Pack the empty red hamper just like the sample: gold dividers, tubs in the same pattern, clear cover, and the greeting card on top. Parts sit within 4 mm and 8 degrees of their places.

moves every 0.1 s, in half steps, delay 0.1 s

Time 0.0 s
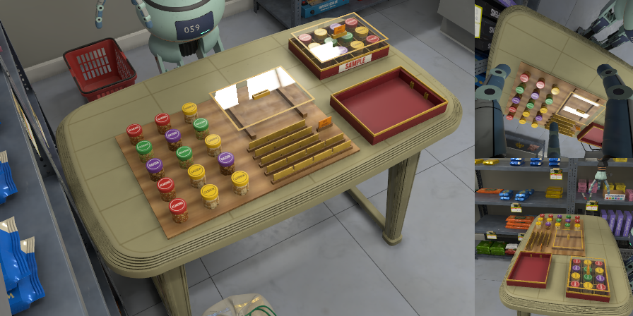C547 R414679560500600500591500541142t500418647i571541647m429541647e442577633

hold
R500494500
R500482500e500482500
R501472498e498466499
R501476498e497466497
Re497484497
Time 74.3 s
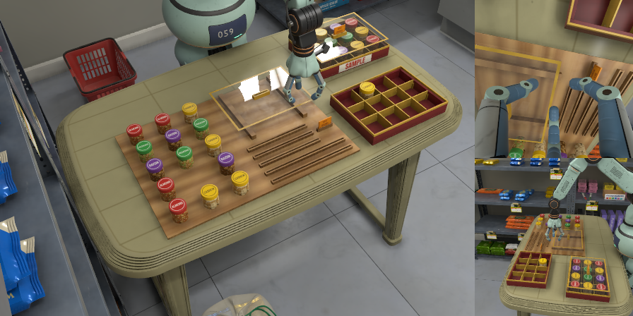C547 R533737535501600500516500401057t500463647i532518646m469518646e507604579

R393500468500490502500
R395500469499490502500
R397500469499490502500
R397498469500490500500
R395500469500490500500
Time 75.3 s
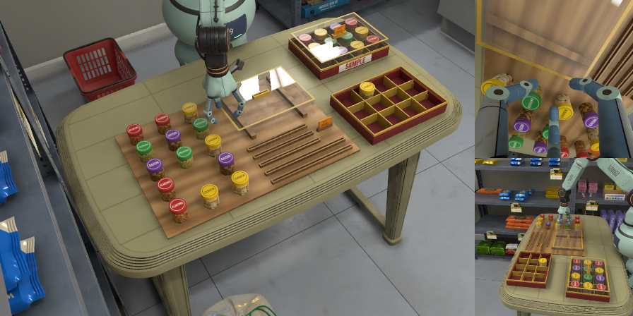C547 R474737518500600500536500407057t500463647i532518646m469518646e476604569

R401500469500490502500
R406500470500490502500
R417500476499492502500
R435500481498494500500
R451500486500496500500
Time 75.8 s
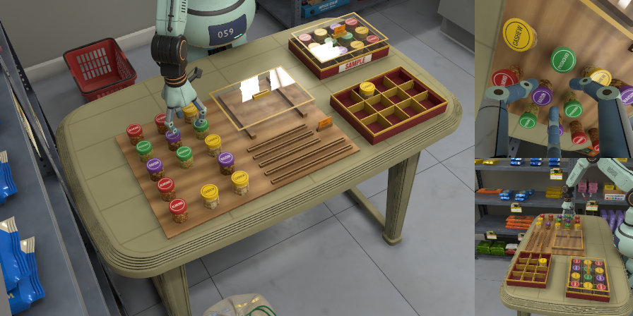C547 R446737509500600500545500411057t500463647i532518646m469518646e460610565

R466502490
R484500496500498502500
R496500499
hold
hold
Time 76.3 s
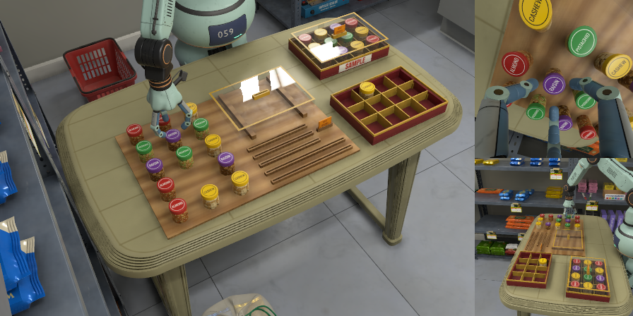C547 R440737508500600501547501412057t500463647i532518646m469518646e458612565

hold
R500518498
R500536498t500501500i499500500
R500542498t500506499i493496499m506496499
R500534500t500501500i499500500m500499500
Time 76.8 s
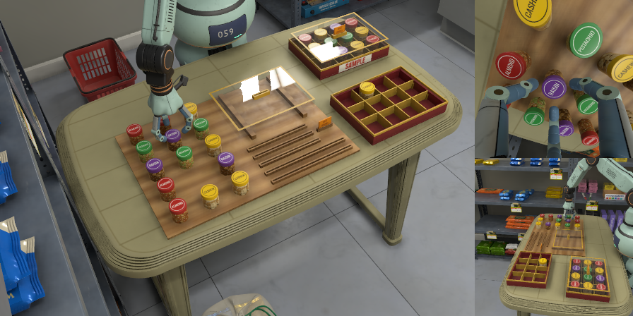C547 R440742508500600501547501412056t500464647i532518646m469518646e458614563

R500518500t500508498i491495498m509495498
Rt500499501i501501501m499501501
hold
Rt500503501i502501501m502499501
hold
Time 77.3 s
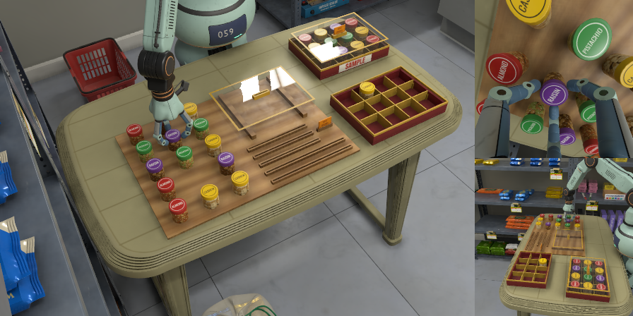C547 R440746507500600501547501412049t500467647i528517647m472516647e457617562

Rt500506500
Rt500501500m504498500
Rt500503499i496498499m503498499
Rt500511496i487492495m512493495
Rt500518493i479488491m519488490
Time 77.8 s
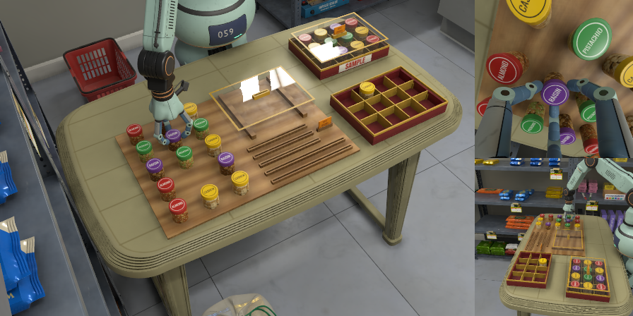C547 R440746507500600501547501412042t500472647i527516646m476514647e457617562

Rt500519492i477487490m522487489
Ri478487490
Ri479487490
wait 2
R500476500
R504450501
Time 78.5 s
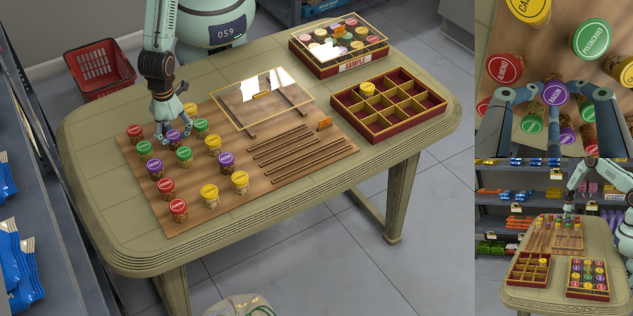C547 R440746507500600501547501412039t500474646i525515646m477513646e457617562

R520432507
R541424514
R568444522500500500500
R590470529
R601492532
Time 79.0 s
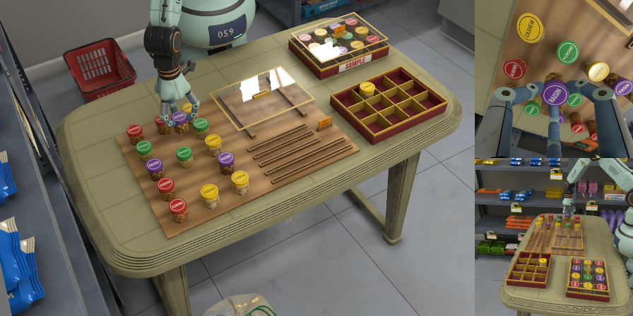C547 R451729511499600500547500412039t500474646i525515646m477513646e466602571

R603498531
R605500533
R604500533
R601498532
R604500533
